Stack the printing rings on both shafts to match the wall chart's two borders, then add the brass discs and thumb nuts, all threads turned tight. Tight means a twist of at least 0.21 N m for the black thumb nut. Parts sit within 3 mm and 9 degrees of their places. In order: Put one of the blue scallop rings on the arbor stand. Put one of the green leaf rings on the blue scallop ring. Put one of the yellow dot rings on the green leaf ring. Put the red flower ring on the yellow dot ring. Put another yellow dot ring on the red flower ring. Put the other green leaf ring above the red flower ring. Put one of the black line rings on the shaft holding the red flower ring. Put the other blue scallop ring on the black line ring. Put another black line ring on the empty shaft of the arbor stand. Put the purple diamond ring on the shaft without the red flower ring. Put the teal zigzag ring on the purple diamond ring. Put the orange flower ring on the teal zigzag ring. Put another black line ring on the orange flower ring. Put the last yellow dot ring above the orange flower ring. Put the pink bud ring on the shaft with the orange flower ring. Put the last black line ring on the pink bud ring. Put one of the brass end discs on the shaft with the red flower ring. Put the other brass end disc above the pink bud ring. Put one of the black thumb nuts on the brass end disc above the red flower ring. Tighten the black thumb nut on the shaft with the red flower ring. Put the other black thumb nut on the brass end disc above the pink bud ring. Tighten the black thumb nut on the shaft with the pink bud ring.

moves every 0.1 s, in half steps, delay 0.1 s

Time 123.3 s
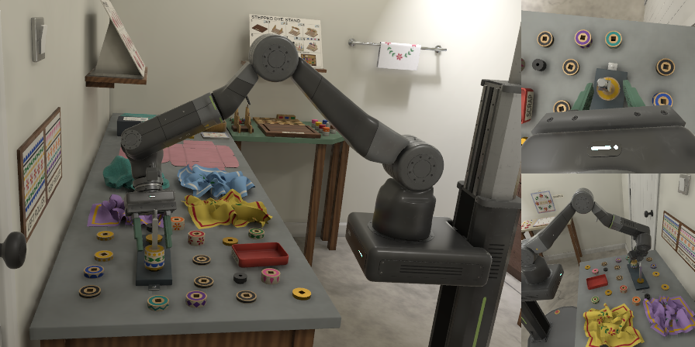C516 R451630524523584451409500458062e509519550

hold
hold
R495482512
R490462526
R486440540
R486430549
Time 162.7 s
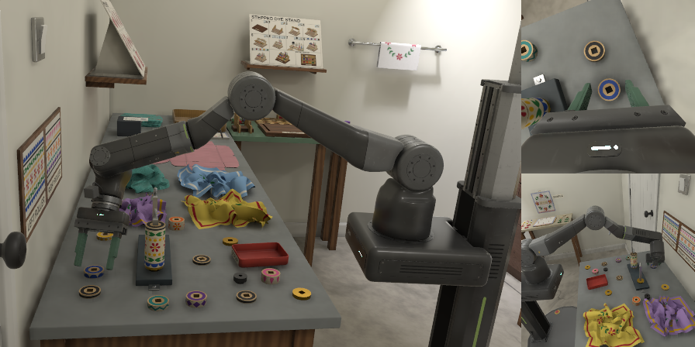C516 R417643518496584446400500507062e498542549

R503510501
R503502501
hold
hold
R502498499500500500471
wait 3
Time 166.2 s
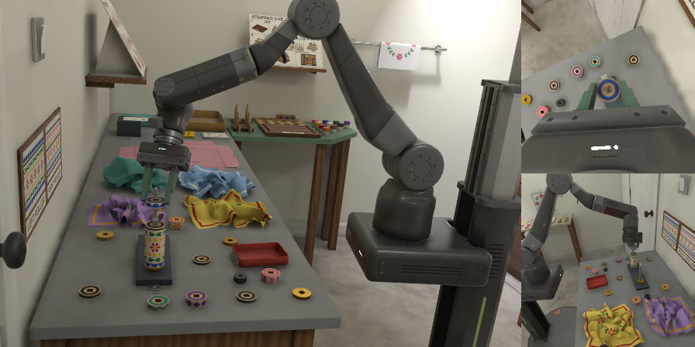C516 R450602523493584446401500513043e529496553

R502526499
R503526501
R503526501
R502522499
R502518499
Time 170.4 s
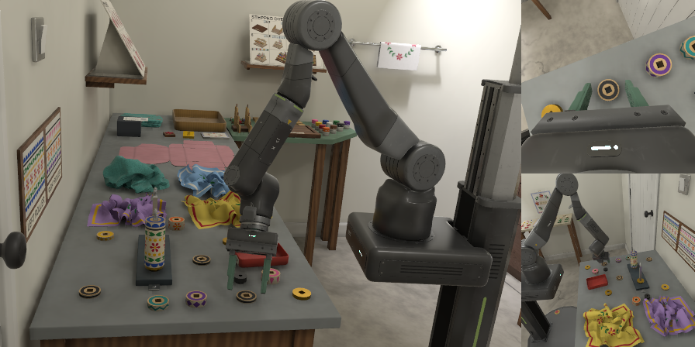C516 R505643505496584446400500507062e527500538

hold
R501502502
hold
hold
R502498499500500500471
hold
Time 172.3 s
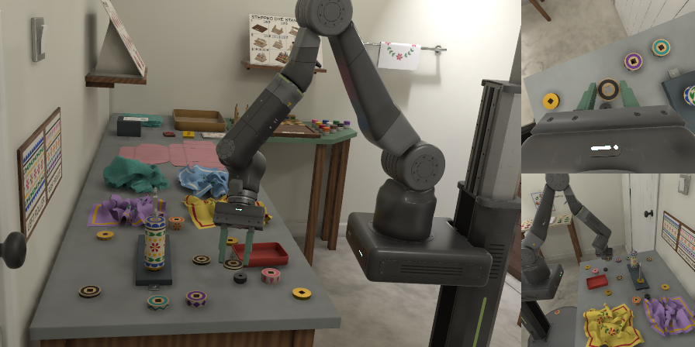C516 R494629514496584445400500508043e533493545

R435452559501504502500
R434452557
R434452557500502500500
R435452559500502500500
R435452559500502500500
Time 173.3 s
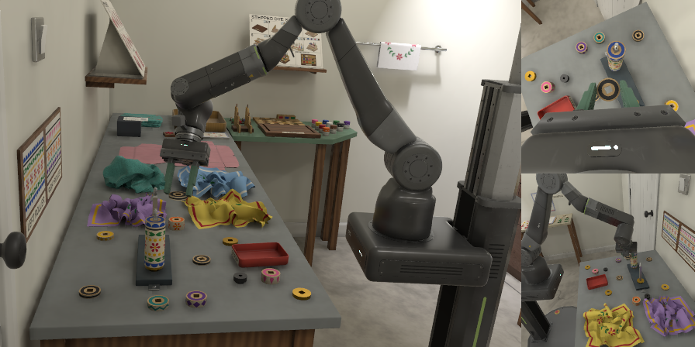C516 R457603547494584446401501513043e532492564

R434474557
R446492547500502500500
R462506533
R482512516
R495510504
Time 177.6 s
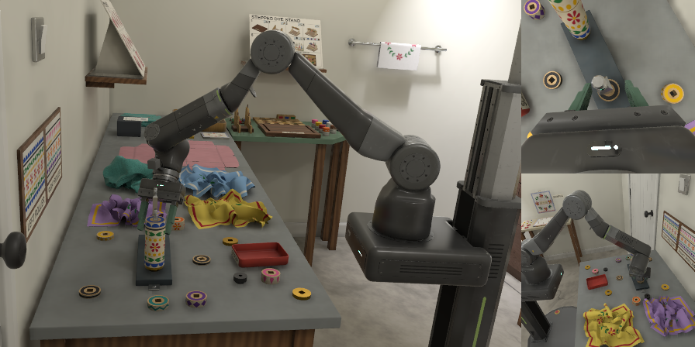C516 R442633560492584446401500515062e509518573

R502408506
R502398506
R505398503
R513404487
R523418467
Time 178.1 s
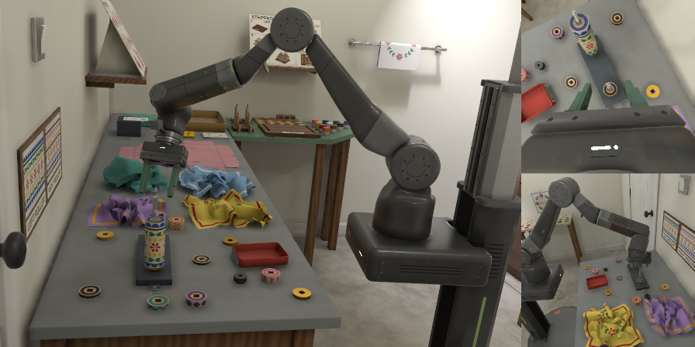C516 R443608561492584446401500515062e519504572

R537450440
R547480417
R551496410
R551500410
R551500410500502500500
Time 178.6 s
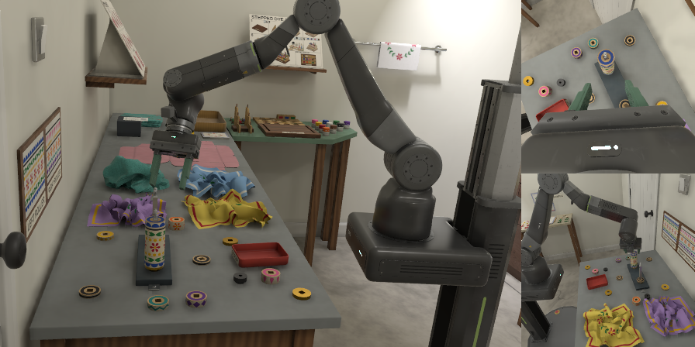C516 R454599541492584446401500515062e531493563

R551500410
R551506412
R549518412
R547536417498502501500
R543550427
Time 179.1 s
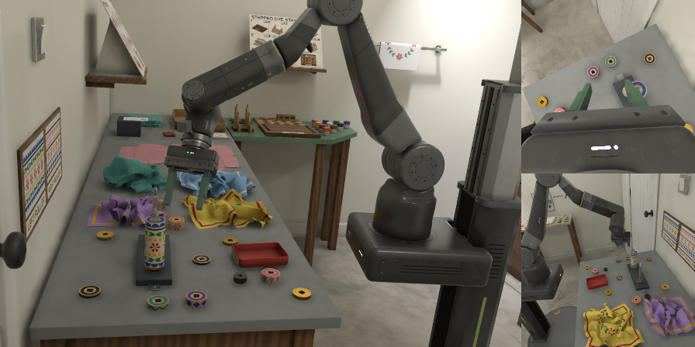C516 R467603517491584446401500516062e539488552

R537566440
R531580448
R527586453500500500500
R525582460
R520568470
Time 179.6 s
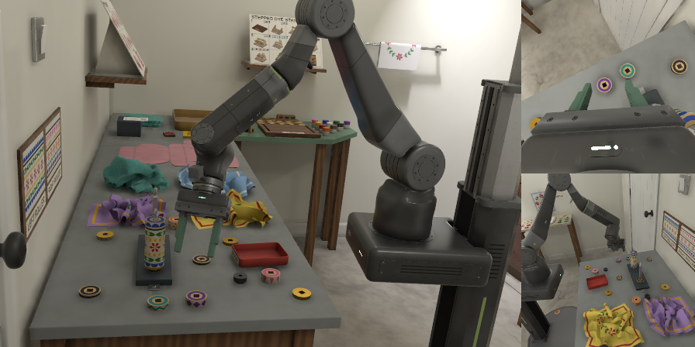C516 R476623501491584446401500517062e534494541

R515550480
R508530491
R504516499
hold
hold
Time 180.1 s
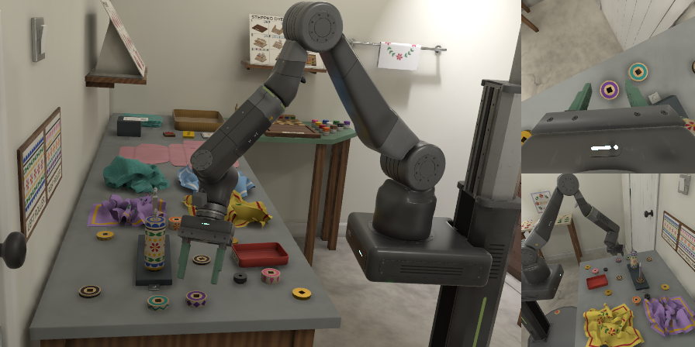C516 R478634497491584446401500517062e528501536

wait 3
R501498502
hold
hold
R501498502
hold
R501502502
R503516501
R503530501501502502500
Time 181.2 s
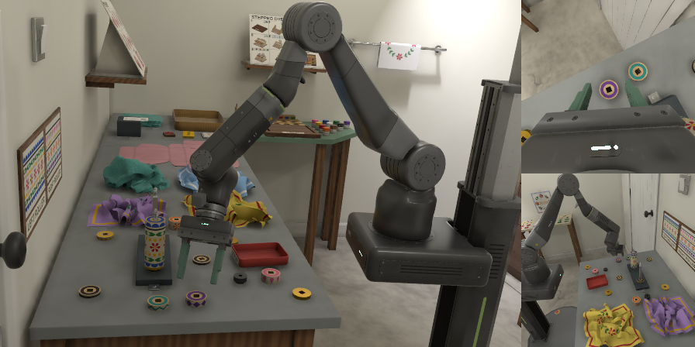C516 R478634497491584446401500517062e527501536

R500538500
R500540500500500500500
R503532501
R503520501
R503510501
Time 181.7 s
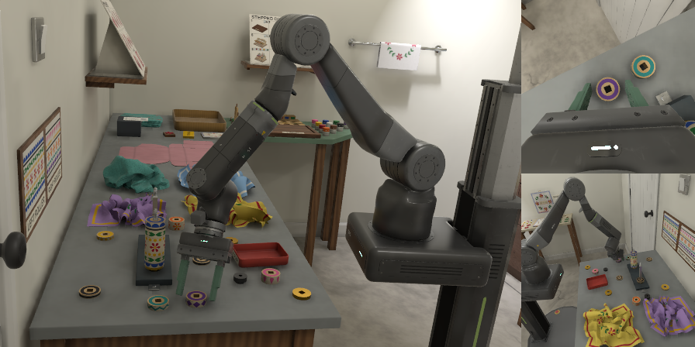C516 R478644497490584447402500518062e522508534

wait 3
R501498502500500500471
hold
hold
R503498501
hold
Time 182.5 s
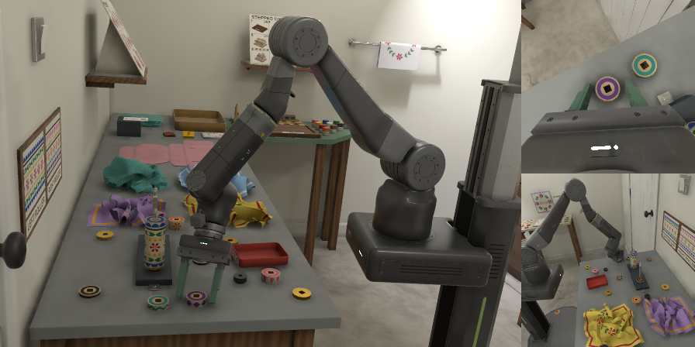C516 R478645497490584447402500518056e521509534

hold
hold
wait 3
R503476501
R501452502
R498426507
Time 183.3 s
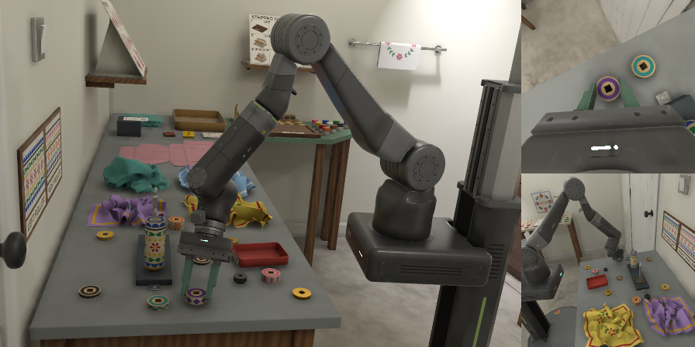C516 R478642497490584447402500518043e522508534

R492414515
R483412533
R474418549500498500500
R470422556
R469426559
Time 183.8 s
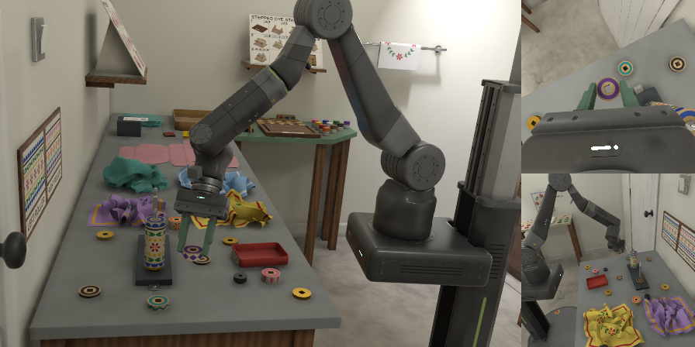C516 R473620506491584446401500517043e533495542

R467428561
R464432564500498500500
R462442569
R459452574500498500500
R457468581
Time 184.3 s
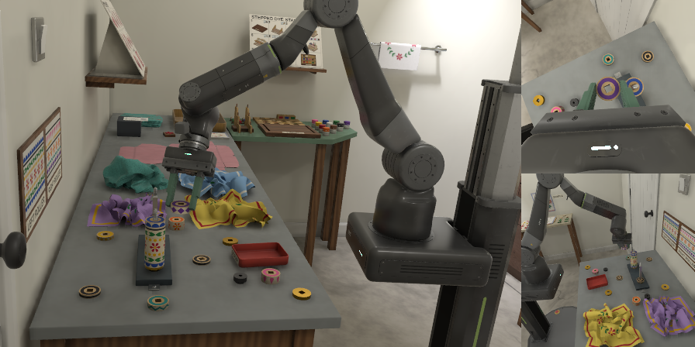C516 R463602524491584446401500516043e537489553

R454482584
R452492585501498502500
R453496587
R454498584500498500500
R455498580
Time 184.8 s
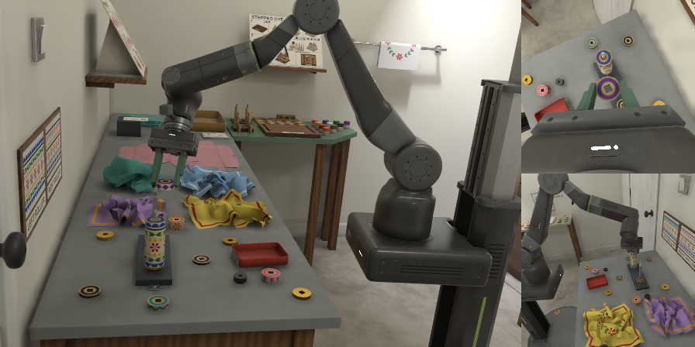C516 R450598547492584446401500514043e531493564

R464506564
R477512545
R488512523
R497510505
hold
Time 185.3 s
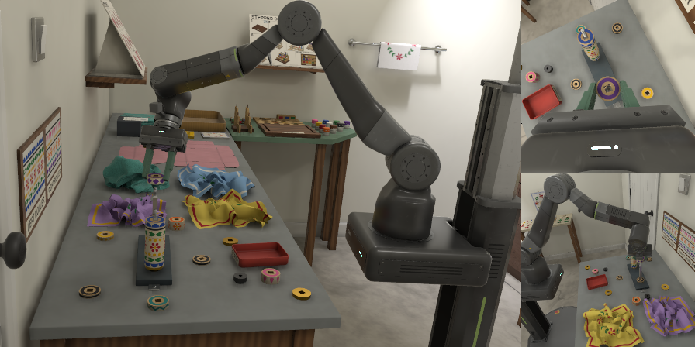C516 R442601560493584446401500514043e523500571

hold
R502498499
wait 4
R503498497
hold
hold
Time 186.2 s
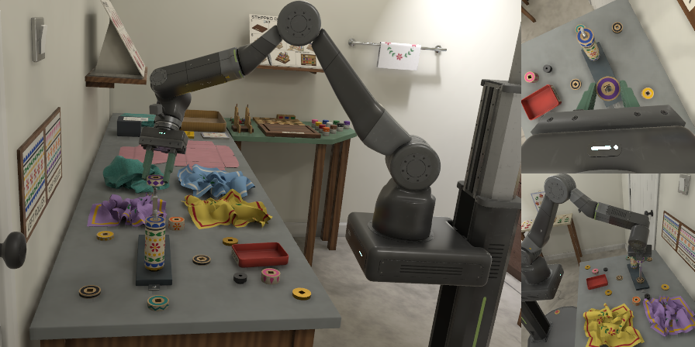C516 R442601560493584446401500514043e523500571

hold
R503512501
R503526501
R502532499
R502532499
R502532499
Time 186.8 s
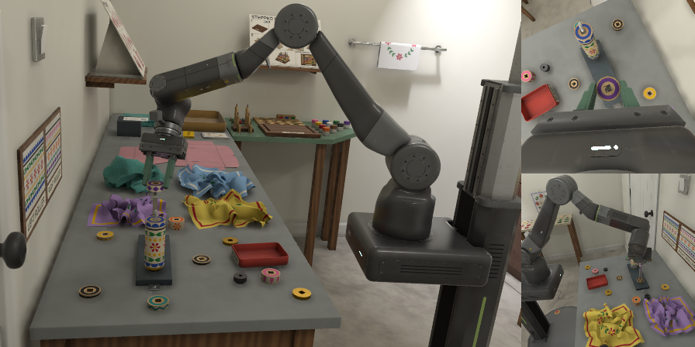C516 R442606560493584446401500514043e521502571

R502534499
R502544499
R502556499
R502562499
R502566499
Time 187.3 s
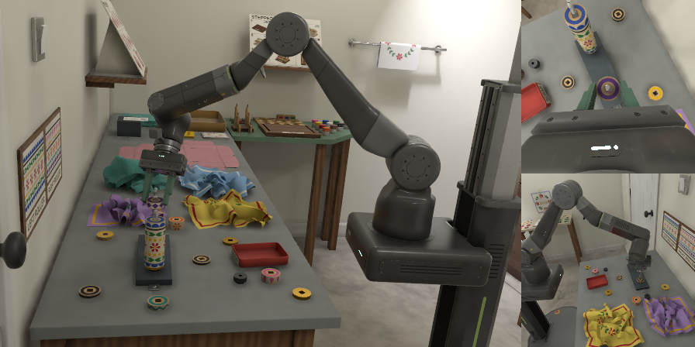C516 R442618560492584446401500514043e516508572

R502564499
R502556499
R502540499
R502524499
R502508499
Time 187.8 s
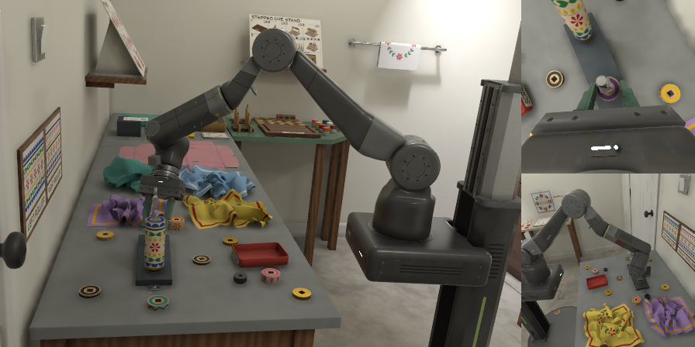C516 R442634560493584446401500514043e510517573

hold
R502498499
hold
R502500499500500500519
hold
R502498499
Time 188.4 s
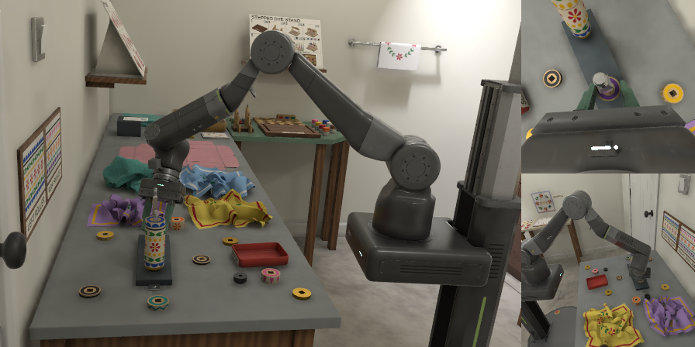C516 R442635560493584446401500514043e509518573

hold
hold
hold
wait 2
R503474501
R503446503
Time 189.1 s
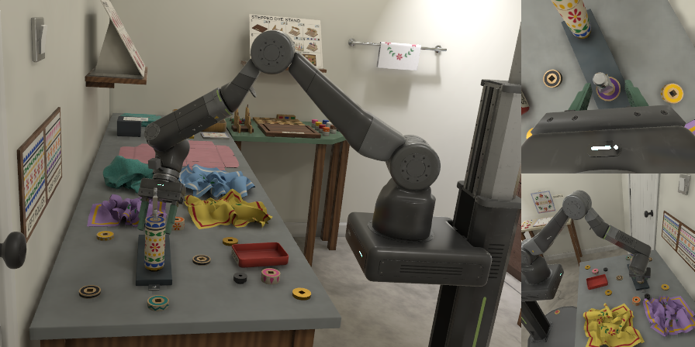C516 R443635560493584446401500514062e509518573

R504418505
R504404505
R502394506
R504396501500496500500
R511412475500482500500
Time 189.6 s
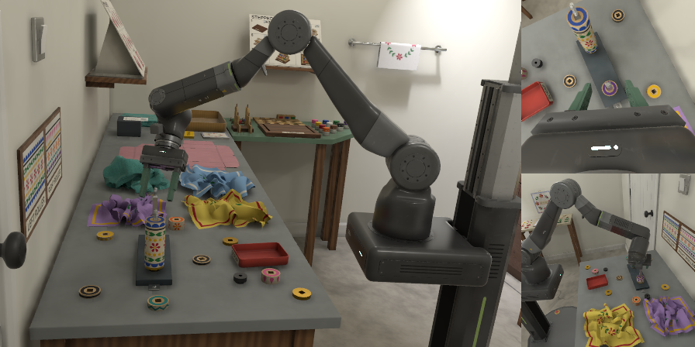C516 R443611561492584446401500514062e518506572

R516434446500468500500
R524462419500454500500
R529482402500444500500
R529494396500442500500
R529494396500442500500
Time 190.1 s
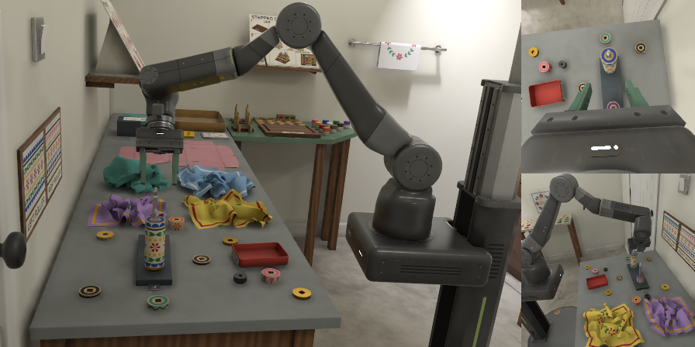C516 R448598542513584448403500475062e522501563

R530494398500440500500
R528494400500440500500
R528494400499442498500
R528494400499442498500
R527496403500440500500
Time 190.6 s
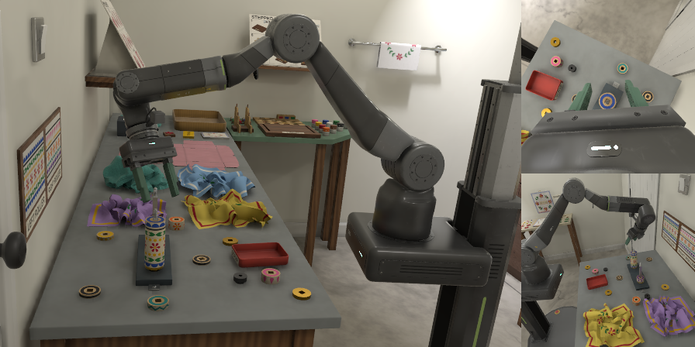C516 R456597514540584464432500427062e518508545

R525502408498442501500
R521524422498450501500
R516550440500462500500
R510576465500480500500
R504596486
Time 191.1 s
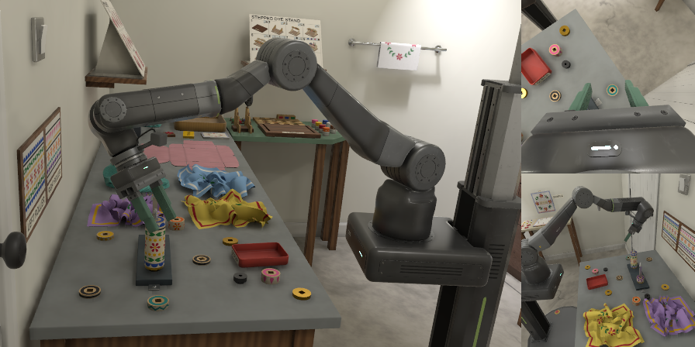C516 R461604493552584485472500404062e516520526

R502604499
R503600501
R503582501500500500500
R503560501
R501534502
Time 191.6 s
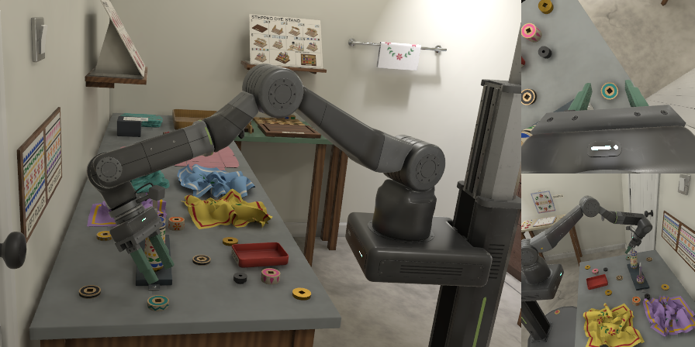C516 R461630492552584485473500404062e510534522

R501516504
hold
hold
hold
hold
hold
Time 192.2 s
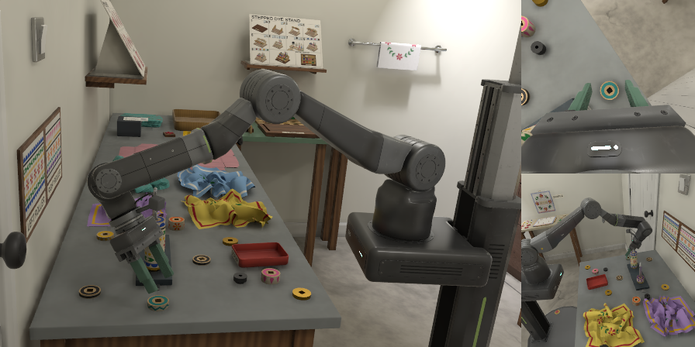C516 R461634492552584485472500404062e509537521

R501498504
hold
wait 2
R501514502
R501530502
R501540502
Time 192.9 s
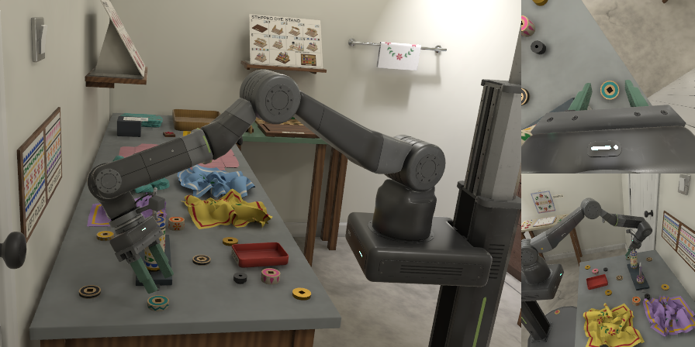C516 R461635492552584485472500404062e508538521

R503540501
R503532501
R501520502
R501508502
hold
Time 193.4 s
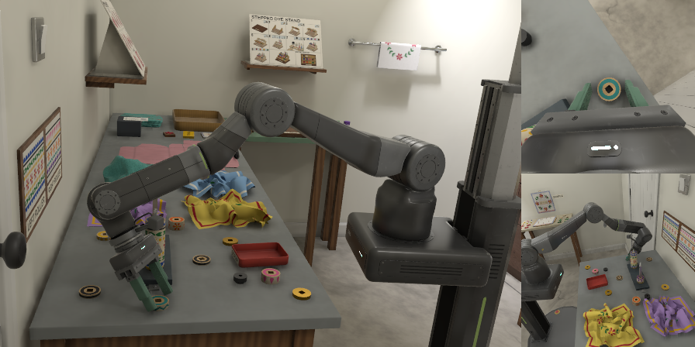C516 R461645492552584485472500404062e506544520

R503498501
hold
R503498501500500500471
hold
hold
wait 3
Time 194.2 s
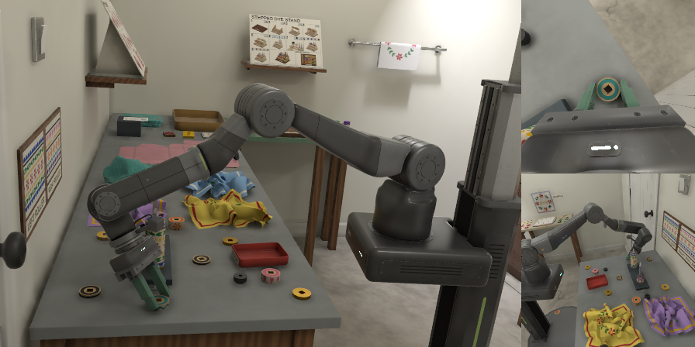C516 R461645492552584485472500404043e506544520

hold
hold
R501476502
R501450502
R502422499498504501500
R504408492500510500500
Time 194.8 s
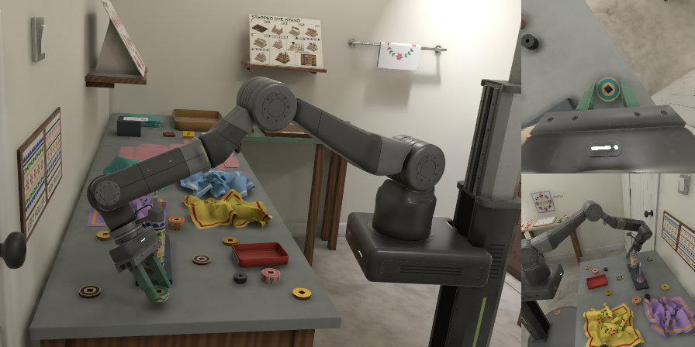C516 R461638492552584485472500404043e507541521

R505400482501522502500
R505402471501536502500
R503400470501546502500
R501402477501550504500
R495414504501554504500
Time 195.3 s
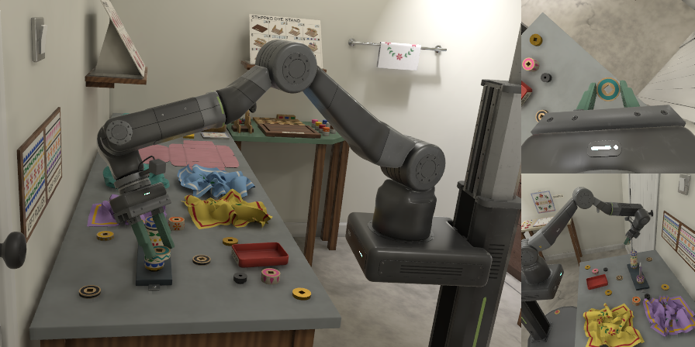C516 R461611486543585471444500417043e516521524

R488432535501556502500
R482458569500554500500
R479480589500550500500
R477492598502546499500
R478496600502544499500
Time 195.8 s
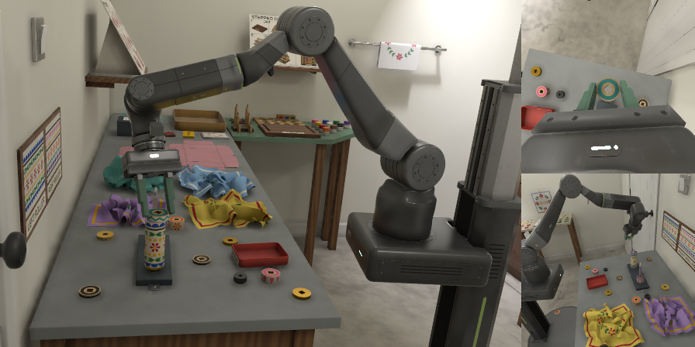C516 R457599501523586455411500454043e524504538

R478498600500542500500
R476498600498542501500
R476498600498544501500
R478498600498544501500
R478498600498544501500
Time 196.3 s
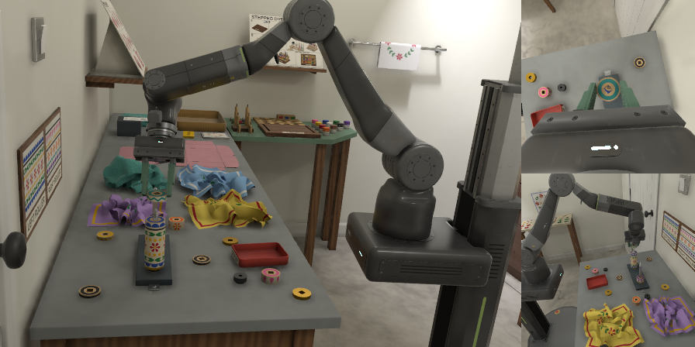C516 R450598528503585448400500495043e526498554

R476498600498544501500
R477498598498542501500
R478498595498540501500
R483506577498530501500
R490512554500520500500
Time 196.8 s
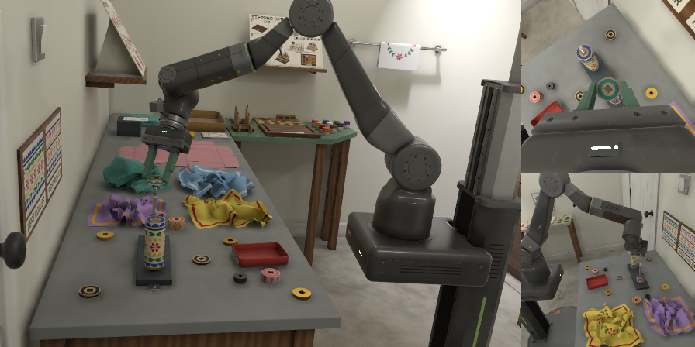C516 R443598555482584449406501534043e529495567

R495514525500510500500
R500510506
hold
R502500499
hold
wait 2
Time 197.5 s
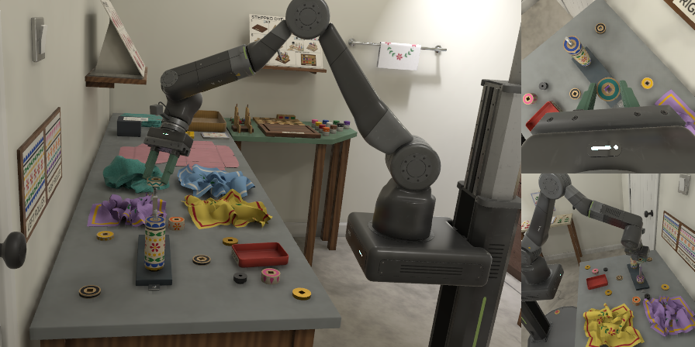C516 R442601560479584450408501539043e527496570

hold
R503498497
R503498495
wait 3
R503514501
R503530501
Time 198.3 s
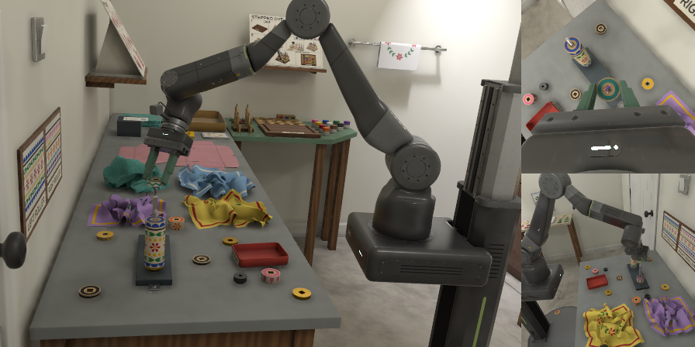C516 R442601560479584450408501539043e527496570

R502536499
R502534499
R504534499
R504540499
R504554499
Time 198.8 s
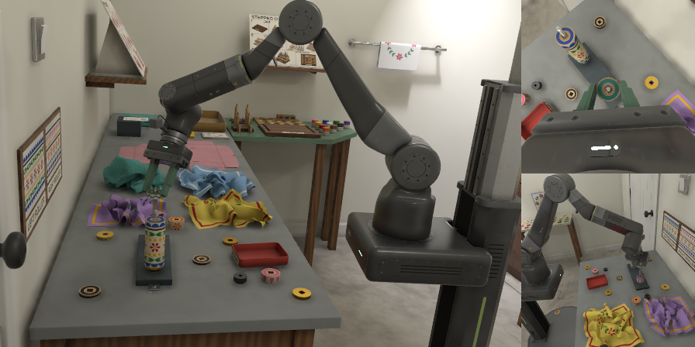C516 R442611560479584450408501539043e523500571

R504566499
R504570499
R504564499
R504546499502500499500
R504528499
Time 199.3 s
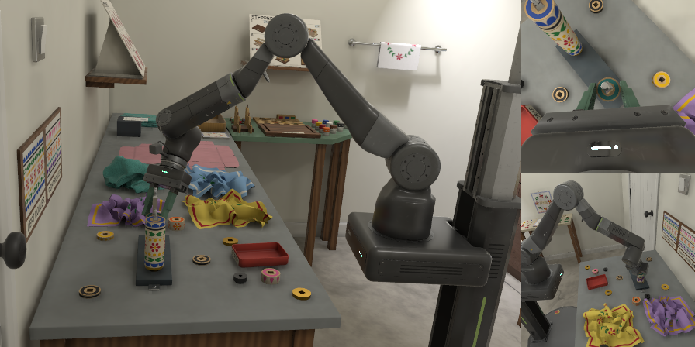C516 R442628560479584450408500540043e516509572

R504512499
hold
hold
hold
R502498499500500500500
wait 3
R502498499500500500519
hold
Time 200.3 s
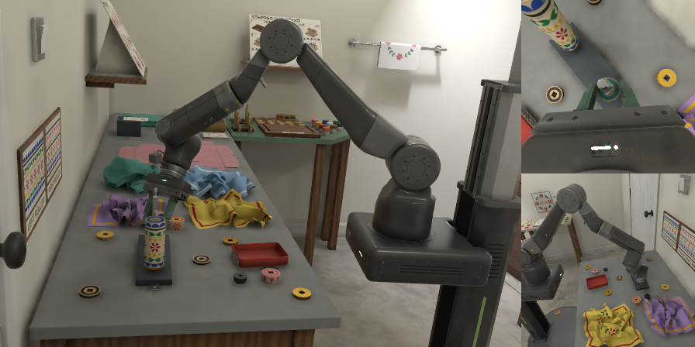C516 R442632560479584450408500540043e514511572

hold
hold
hold
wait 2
R509486514
R517474532
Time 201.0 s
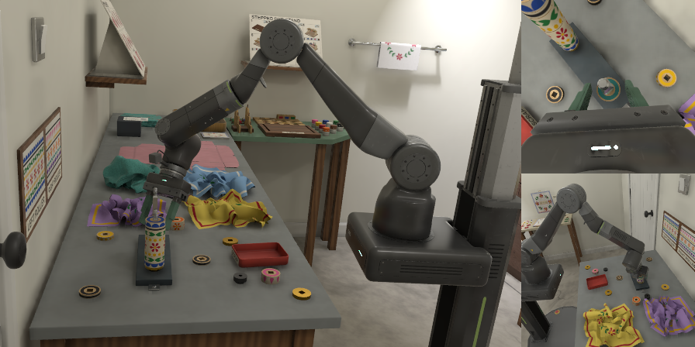C516 R442632560479584450408500540062e514511572

R524466553500498500500
R526466567500494500500
R524476568500474500500
R520492561500454500500
R516506562500444500500
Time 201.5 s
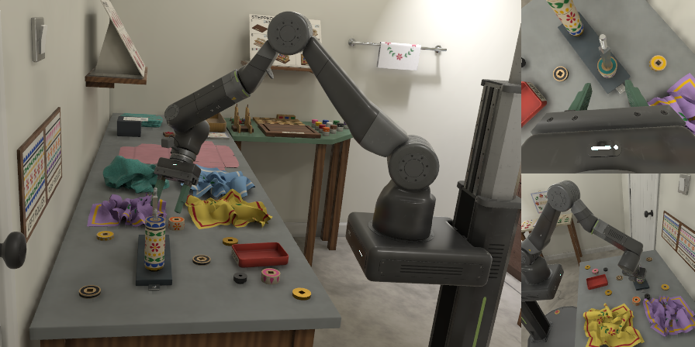C516 R448624574483584448405500531062e518507580

R515510565500444500500
R515516560500446500500
R515524552500450500500
R509530541500470500500
R505532528500490500500
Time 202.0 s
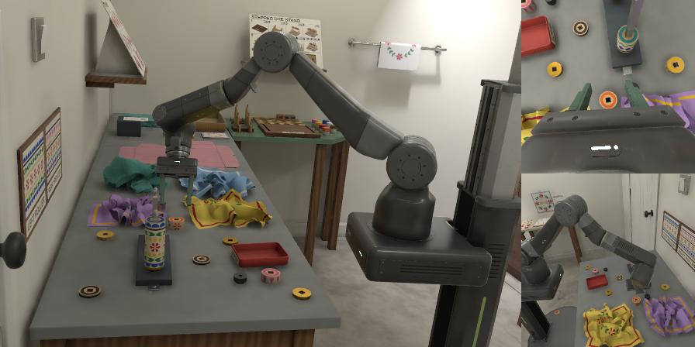C516 R451628591510584446402500481062e511520589

R504524513
R503516503
hold
hold
hold
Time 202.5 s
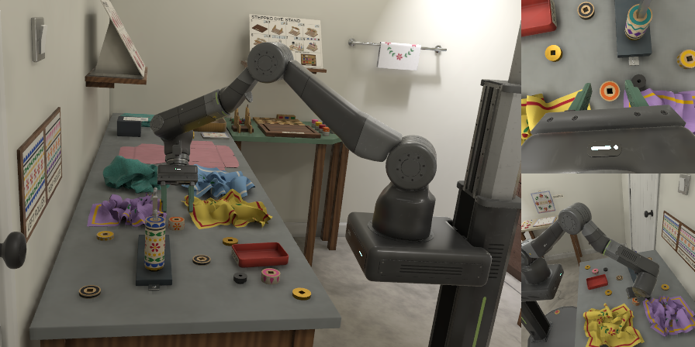C516 R452634595513584447403500476062e508525592

R500514500
R501532502
R501540502
R500538500
R502530499
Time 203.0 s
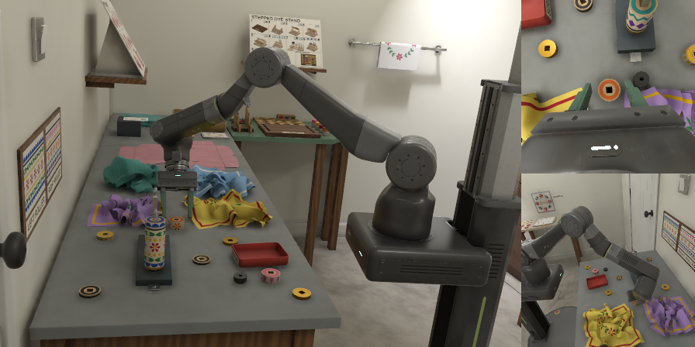C516 R451640596513584447403500476062e506529593

R502522499
R501510497
R501502497
hold
hold
